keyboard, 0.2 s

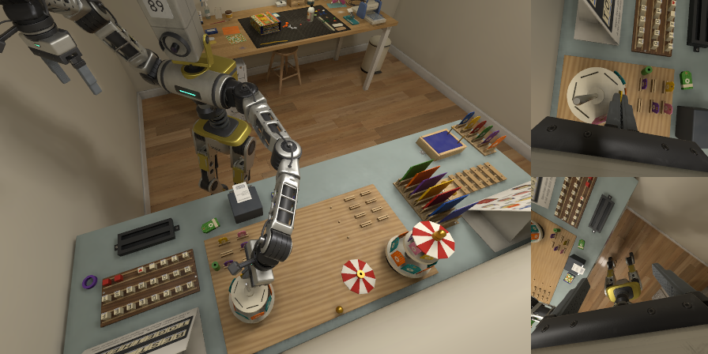R -493 356 556, 0 100 0, -90 0 44, 110. L -72 735 169, -41 91 -9, -23 0 97, 1. Base. Camera 921, -2 82 58, 100 2 0

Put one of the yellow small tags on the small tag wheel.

L> z19
